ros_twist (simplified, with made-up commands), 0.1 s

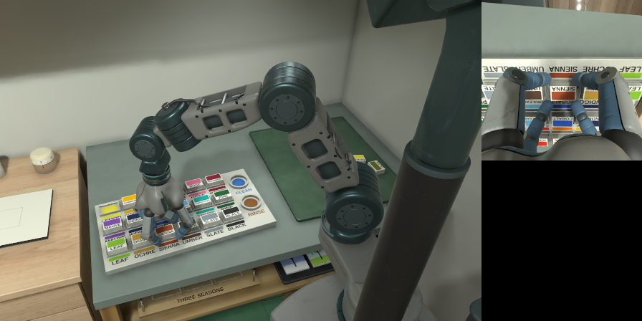R 439 326 42, 0 0 -100, 72 69 0, 54, tips 0 -37 157, 37 0 157, 0 36 157, -36 0 157. Base. Camera -250 427 774, 72 -31 -62, -39 -92 0

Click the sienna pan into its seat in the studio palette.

twist: {linear: {x: 0.000, y: 0.009, z: 0.042}, angular: {x: 0.00, y: 0.00, z: 0.00}}
gripper: {position: 0.042}
thumb: {thumb_x: 0.000, thumb_y: 0.061, thumb_z: 0.000}
index: {index_x: -0.056, index_y: 0.000, index_z: 0.000}
middle: {middle_x: 0.000, middle_y: -0.057, middle_z: 0.000}
ring: {ring_x: 0.057, ring_y: 0.000, ring_z: 0.000}
cmd_vel: {linear: {x: 0.000, y: 0.000}, angular: {z: 0.00}}
